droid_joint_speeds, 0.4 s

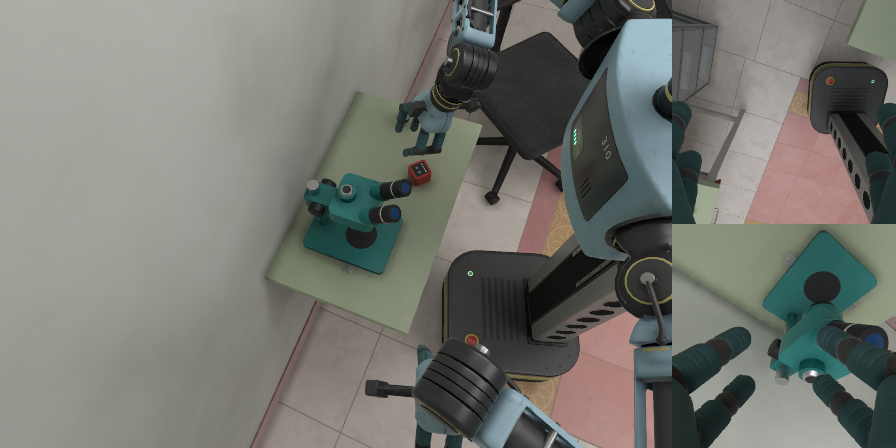R joints 112 47 -108 137 76 -78 -18, 395 -120 336, 38 -1 -92, -32 94 -14, 40, tips 18 -28 131, 19 28 131, -19 28 131, -19 -28 131. L joints 42 88 -15 118 -78 115 -58, 353 390 446, 0 0 -100, 0 -100 0, 112, tips 19 66 131, 19 -66 131, -19 -66 131, -19 66 131. Torso joints 782. Base. Camera 421 436 1124, 13 -41 -90, -99 -10 -10

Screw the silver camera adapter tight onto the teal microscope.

[-0.10, 0.72, -0.15, -0.23, 0.24, 0.02, -1.47, 0.64, 0.000, 0.000, 0.000, 0.000, 0.000, 0.000, 0.000, 0.000, 0.000, 0.000, 0.000, 0.000, 0.00, 0.00, 0.00, 0.00, 0.00, 0.00, 0.00, 0.00, 0.000, 0.000, 0.000, 0.000, 0.000, 0.000, 0.000, 0.000, 0.000, 0.000, 0.000, 0.000, 0.000, 0.000, 0.000, 0.000]
